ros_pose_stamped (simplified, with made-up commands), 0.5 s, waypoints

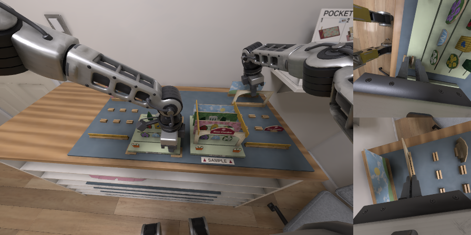R 589 -449 953, -7 -42 -91, -99 17 0, 2. L 352 -12 908, -1 0 -100, 99 -17 -1, 18. Base. Head -6 46. Camera 120 -8 1300, 69 -7 -72, -10 -100 0
right_pose: {position: {x: 0.5889, y: -0.4491, z: 0.9531}, orientation: {x: 0.630, y: -0.746, z: 0.140, w: 0.166}}
right_gripper: {position: 0.0022}
left_pose: {position: {x: 0.3516, y: -0.0117, z: 0.9084}, orientation: {x: -0.765, y: -0.644, z: 0.003, w: 0.006}}
left_gripper: {position: 0.0178}
base: {forward: 0.0000, left: 0.0000, turn_left: 0.000}
head: {pan: -0.098, tilt: 0.801}

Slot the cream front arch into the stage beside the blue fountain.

right_pose: {position: {x: 0.5727, y: -0.4369, z: 1.0533}, orientation: {x: 0.630, y: -0.746, z: 0.139, w: 0.166}}
right_gripper: {position: 0.0001}
left_pose: {position: {x: 0.3630, y: 0.0394, z: 0.9983}, orientation: {x: -0.739, y: -0.672, z: -0.033, w: 0.046}}
